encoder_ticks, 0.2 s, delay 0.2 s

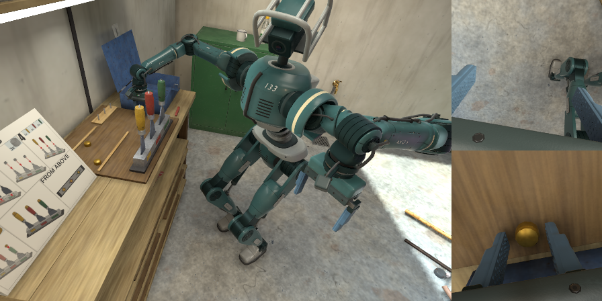R joints 107 78 -125 92 -87 71 -38, 408 -489 791, -1 0 -100, 77 -64 -1, 42. L joints 26 112 -11 108 114 -99 12, 310 471 1044, 0 0 -100, 0 -100 0, 110. Torso joints 311. Base. Camera 755 639 1481, -50 -61 -61, -82 55 13
3261,2940,620,3096,1057,2857,1618,42,2342,3327,1923,3275,3350,925,2190,110,311,0,0,2048

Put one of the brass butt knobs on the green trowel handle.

3255,2939,619,3094,1057,2849,1617,2,2342,3326,1923,3275,3350,925,2190,110,311,0,0,2048
